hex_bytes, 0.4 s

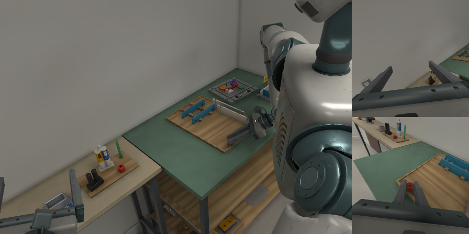R 178 859 970, -81 58 9, 11 0 99, 25. L -342 432 396, -40 7 91, 88 30 36, 128. Base. Camera 901, -5 59 81, 100 9 0

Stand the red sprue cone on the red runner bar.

88C8157A57FB8137F3DA5800800800800800800000800800800
